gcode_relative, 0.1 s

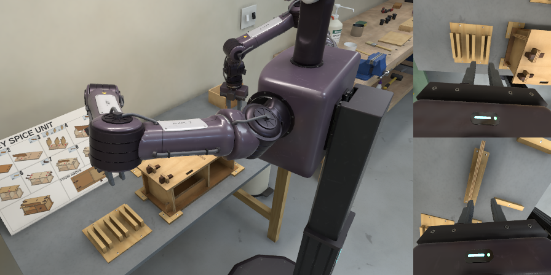R 430 -293 148, 2 -10 -100, -98 -20 0, 36. L 465 340 210, 0 0 -100, -19 -98 0, 26. Base. Camera -186 761 901, 47 -65 -60, -81 -58 -1

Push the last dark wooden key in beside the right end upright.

T1 G91 G1 X2.9 Y-22.6 Z-5.8 A0.3 B0.2 C2.6 S35.9
